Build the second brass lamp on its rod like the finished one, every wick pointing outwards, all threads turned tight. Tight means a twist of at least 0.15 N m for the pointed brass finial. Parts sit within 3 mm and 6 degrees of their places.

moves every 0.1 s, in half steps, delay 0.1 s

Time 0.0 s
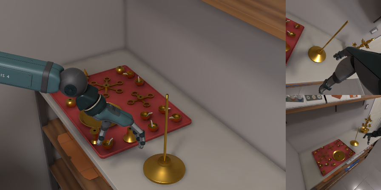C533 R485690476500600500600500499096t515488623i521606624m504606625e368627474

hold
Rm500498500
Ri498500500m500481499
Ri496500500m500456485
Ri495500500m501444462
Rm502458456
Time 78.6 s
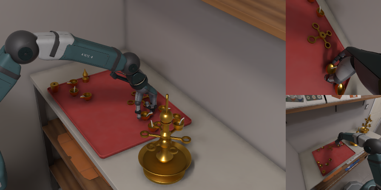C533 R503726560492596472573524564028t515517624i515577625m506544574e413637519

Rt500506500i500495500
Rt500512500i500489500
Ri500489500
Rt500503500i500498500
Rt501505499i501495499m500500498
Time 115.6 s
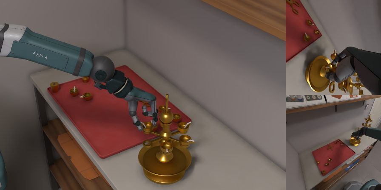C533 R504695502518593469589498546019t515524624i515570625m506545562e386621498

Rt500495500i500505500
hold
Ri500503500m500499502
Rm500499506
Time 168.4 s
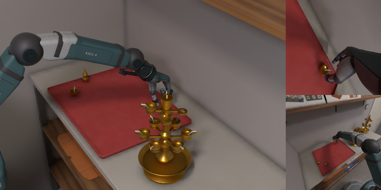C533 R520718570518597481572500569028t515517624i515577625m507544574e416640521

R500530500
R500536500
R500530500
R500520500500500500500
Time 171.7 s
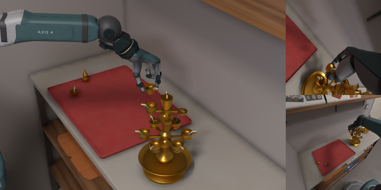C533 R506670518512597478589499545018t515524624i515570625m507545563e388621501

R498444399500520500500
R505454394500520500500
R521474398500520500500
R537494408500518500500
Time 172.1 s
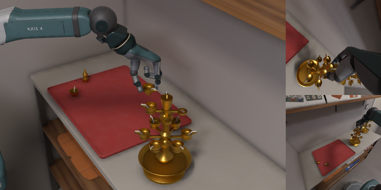C533 R505657497508597477595499531018t515524624i515570625m507545563e387621497

R552520432500512500500
R555540460
R542552481498502500500
R523550491
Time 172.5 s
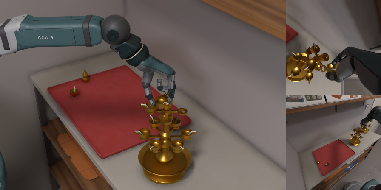C533 R515661483505597476598500522018t515524624i515570625m507545563e398625494

R507530498
hold
hold
hold
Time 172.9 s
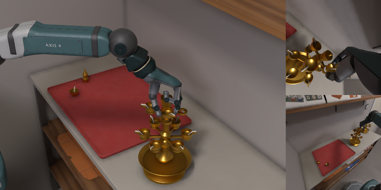C533 R518668482506597476598500522018t515524624i515570625m507545563e400626494

R500504500498498500500
R498508501498496501500
R498510501
R500510500
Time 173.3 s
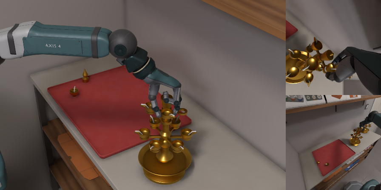C533 R517669483506597475597500524018t515524624i515570625m507545563e400625494

R500512500
R502512500
R512506501
R524502502500498500500
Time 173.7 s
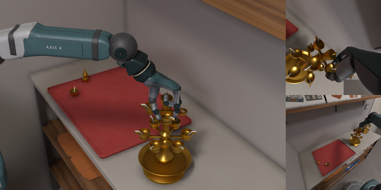C533 R518671483506597475597500524018t515524624i515569625m507545563e400625494

R529500507
R530500512500498498500
R525498514500496498500
R521500515
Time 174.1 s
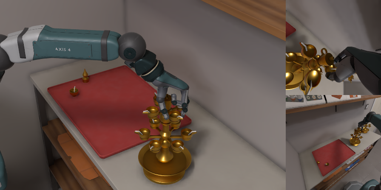C533 R524671484506597475597500525018t515524624i515569625m507545563e405628494

R512500511500498500500
hold
hold
hold
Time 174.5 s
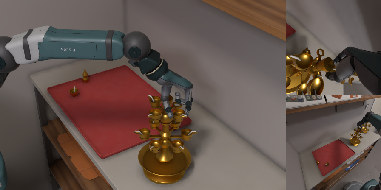C533 R526671486507597475597500526018t515524624i515569625m507545563e408630494

R502500500
R503500503t501507499i501494499
Rt500502500i500498500
Rt500499500i500501500
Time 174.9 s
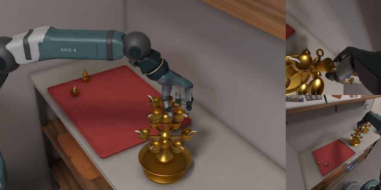C533 R527671486507597475596500526018t515524624i515570625m507545563e408630494

Rt500497500i500503500
Rt500495500i500505500
hold
Rt500496500m500499504
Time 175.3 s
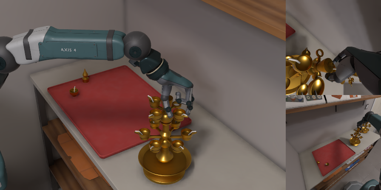C533 R527671486507597475596500526024t515521624i515574625m507545563e408630494

Rm500499506
R500494500i500501500m500500507
R496474501m500500506
R489452503502502500500t500499500i500501500m499500505
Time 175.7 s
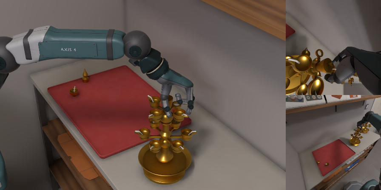C533 R527670486507597475596500526027t515518624i515576625m507544569e408630494

R474438514508508502500i500501500m499500504
R460436527512512503500
R451454550516512504500m500500501
R446478569516510504500
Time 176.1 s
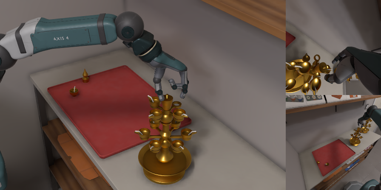C533 R520658491504598481598500520028t515517624i515577625m506544574e406629495

R443504581516506504500
R442520585514504503500
R442530585514502503500
R442536585511500505500
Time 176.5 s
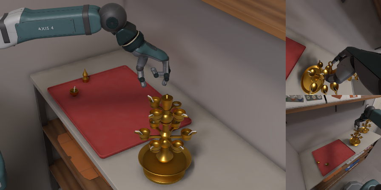C533 R508659508501600492599500516028t515517624i515577625m506544574e394623498

R441540582511498505500
R441542582509496504500
R439542580509496504500
R439542580509496504500
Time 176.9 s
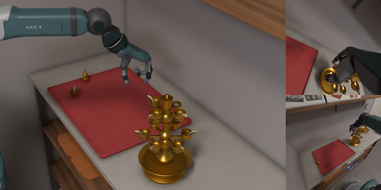C533 R495668525499600499598501518028t515517624i515577625m506544574e382619500

R439544580509494504500
R439546580509492506500
R439546580507492506500
R437546579509492506500
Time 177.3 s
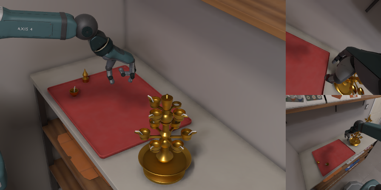C533 R482678541495600505597503523028t515517624i515577625m506544574e374618500

R437546579509492506500
R437546579507492506500
R437546579507490506500
R437546579507490506500
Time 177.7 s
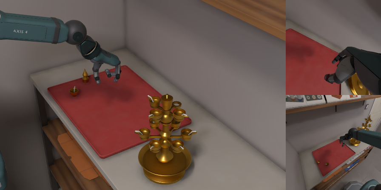C533 R469688557491599510595506529028t515517624i515577625m506544574e370618500

R437546579507490506500
R437546579506490508500
R435546579506490508500
R435548579506490508500
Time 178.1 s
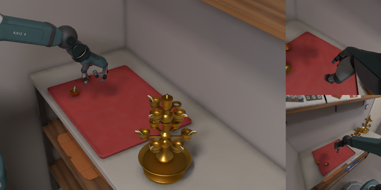C533 R455698574485598513593509537028t515517624i515577625m506544574e370618502

R435546579506490508500
R437546579504490507500
R438550577505490505500
R439552572505490505500
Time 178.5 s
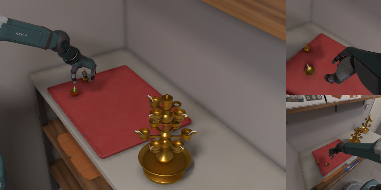C533 R442708590479597515589512544028t515517624i515577625m506544574e373618507

R452548552503492505500
R469538534
R484522517501498502500
hold
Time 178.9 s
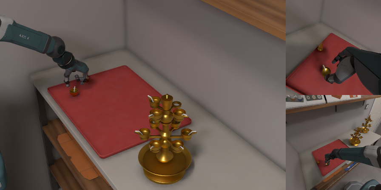C533 R434717599476596516586514548028t515517624i515577625m506544574e376620513

hold
hold
R498516500
R496532499
R496536499
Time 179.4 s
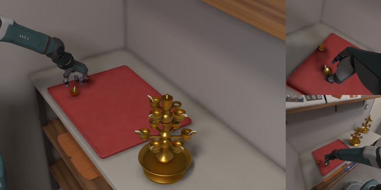C533 R433719599475596516586514549028t515517624i515577625m506544574e376620514

R496528499
R497520497
R499514498
R500508500500498498500
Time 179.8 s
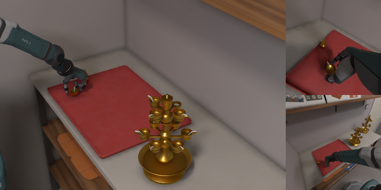C533 R432725599475596516586514549028t515517624i515577625m506544574e378621516

hold
R500500500500500500500
Rt500506500i500494500
Rt500512500i500488500
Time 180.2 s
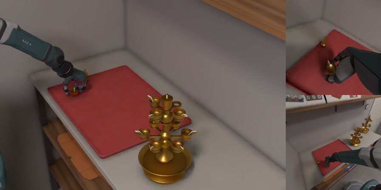C533 R432726599476596516586514549028t515517624i515577625m506544574e378621517

hold
Rt500504499i500497499
Rt501506498i501494498m500500497
Rt501508498i501492498
R500498500t501509498i501491498m500500497
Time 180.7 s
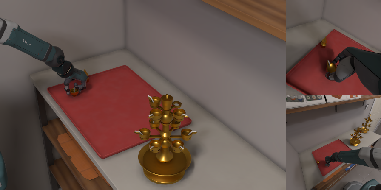C533 R432726599476596516586514549018t515524624i515570625m506544572e378621517

R500494500m500500497
R502486499m500500497
R508468492500502500500m500500497
R517452481500506500500
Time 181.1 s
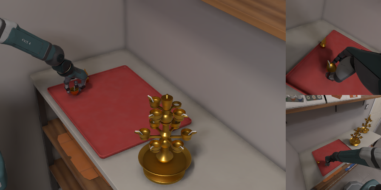C533 R432724599476596516586514549017t515524624i515570625m506544569e378621516

R536442462500512500500m500500497
R557442442500518500500
R571448431500522500500
R574454425500524500500m500500497
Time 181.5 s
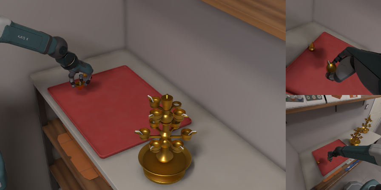C533 R441712590478596519591513540017t515524624i515570625m506544566e374619509

R576460424498524500500
R579460423498524500500
R579458423498524500500m500501499
R579458421500524500500
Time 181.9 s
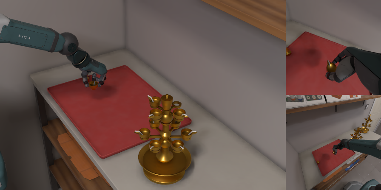C533 R457703575481596522596514523017t515524624i515570625m506544563e373618505

R577458420500524500500
R577458422498522500500
R577458420498522500500
R577458420498522500500
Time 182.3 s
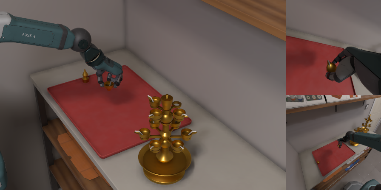C533 R473694559485596525599514506018t515524624i515570625m506545562e375618503

R577458420500520498500
R577458422500520498500
R575458422500520500500
R575458422498518500500
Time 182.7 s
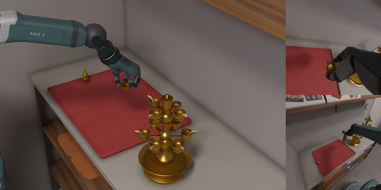C533 R489685544489596527599514490018t515524624i515570625m506545562e381619503

R573458421498518500500
R573458421500518500500
R571458421500516498500
R571458419499516498500
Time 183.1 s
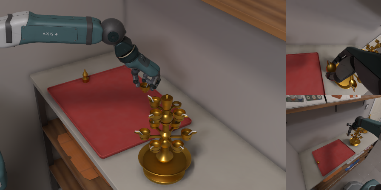C533 R505675528493596528596514477018t515524624i515570625m506545562e391622502

R570458418498516500500
R567458420500516500500
R560466422500514500500
R551478428499512498500
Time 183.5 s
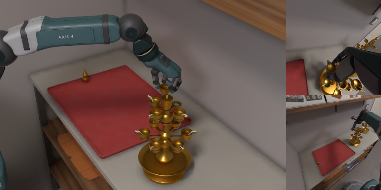C533 R520666511496596528593514466018t515524624i515570625m506545562e405628499

R535500449499508498500
R519518472
R507516487500502500500
hold
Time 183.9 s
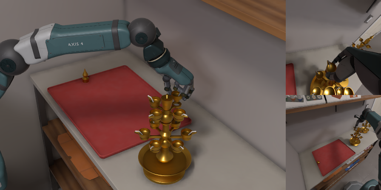C533 R526667502497596528591513462018t515524624i515570625m506545562e413633496

hold
hold
R498506500502506499500
R498510500506510499500
R498510500
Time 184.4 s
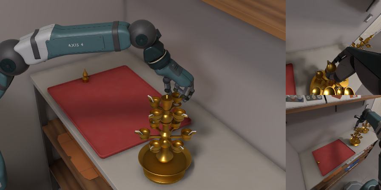C533 R526668502498596529591514460018t515524624i515570625m506545562e413633496

R500512500
R500512500
R500510498
R506506491500502500500
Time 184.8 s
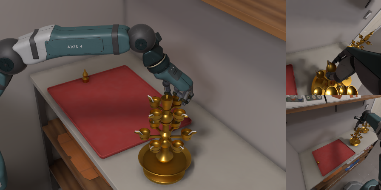C533 R526671502499595531589515458018t515524624i515570625m506545562e412632496

R512502486
R509500490500502500500
hold
hold
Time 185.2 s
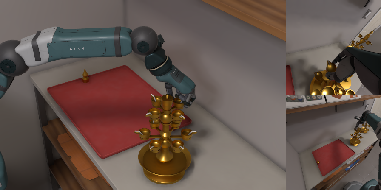C533 R528671500499595531589515457018t515524624i515570625m506545562e413634496

R500500498
Rt500506499i501494499
Rt500502500i500498500
Rt500499500i500501500
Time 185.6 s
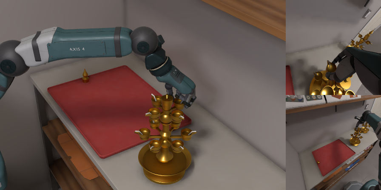C533 R528671500499595531589515457018t515524624i515570625m506545562e413634496

Rt500497500i500503500
Rt500496500i500505500
Ri500504500
Rt500497500i500502500m500500502
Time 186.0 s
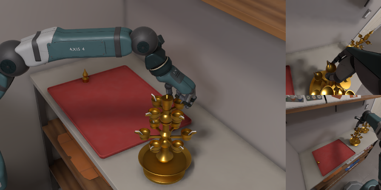C533 R528671500499595531589515457023t515521624i515573625m506545562e413634496

Ri500501500m500499506
R500496502t500498500m500498507
R497478503500498500500i500501500m500499507
R494458509498496500500t500501500i500499500m500500507
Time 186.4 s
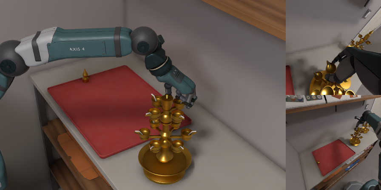C533 R528671500499595531589515457026t515519624i515575625m506544568e413634496

R478454523496490499500t501505500i501496500m500501504
R460464544494484499500t500503500i500497500m500500503
R445484567492478498500t500503500i500497500m500500501
R437504579492474498500t500499500i500501500
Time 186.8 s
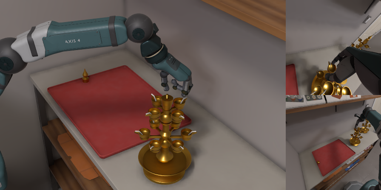C533 R523663505498596528592513463022t515521624i516573625m506544574e410631497

R437518588492472498500t500503500i500496500m500500499
R439526590492470498500t500499500i499500500m500501500
R441532590494472499500
R443534591494472499500t500499500i500501500m500500501
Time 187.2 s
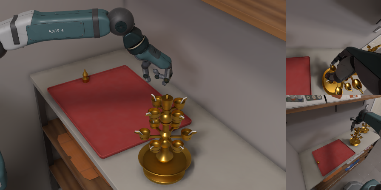C533 R510666522495597522598509482020t515522624i515571625m506543574e396624501

R443534591495472497500
R443534591497472497500
R443534591497472497500
R443536591496472499500
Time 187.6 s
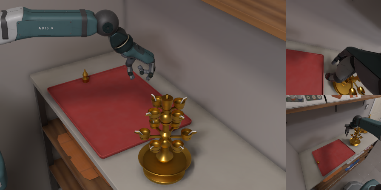C533 R498673540493598517600507503022t515521624i515572625m506543574e387621504

R443536591496472499500
R443536591497472497500
R443536591497472497500
R442536593497472497500
